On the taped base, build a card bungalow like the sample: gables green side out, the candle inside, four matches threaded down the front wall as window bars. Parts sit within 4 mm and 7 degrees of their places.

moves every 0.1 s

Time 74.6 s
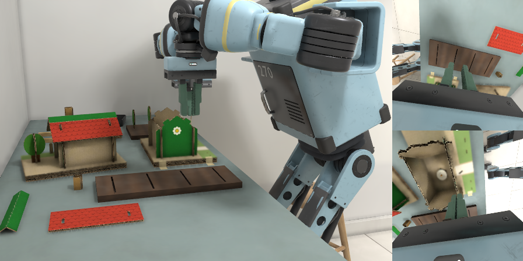C514 R499561539500600498596501529001e475513613 L497547476500600500404500472020e560505432

R500505500
R500505500
R500505500
R500506500
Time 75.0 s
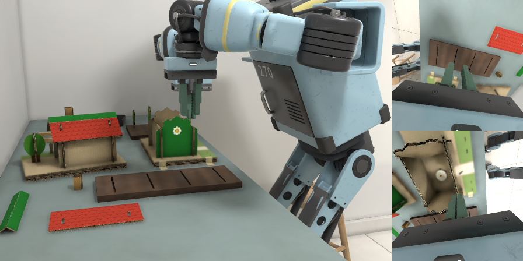C514 R499563539500600498596501529001e475514614 L497547476500600500404500472020e560505432

R500506500
R500506500
R500506500
R500506500
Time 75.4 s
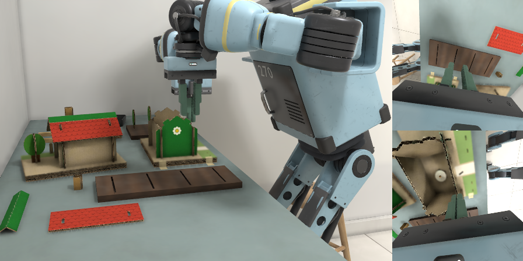C514 R499566539500600498596501529001e475516614 L497547476500600500404500472020e560505432

R500505500
R500505500
R500504500501500500500
hold
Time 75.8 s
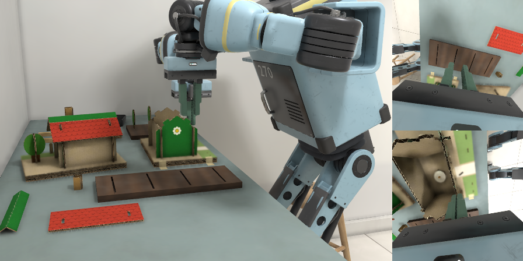C514 R499568539500600499596501529001e475517614 L497547476500600500404500472020e560505432

hold
hold
R500500500500500500513
hold
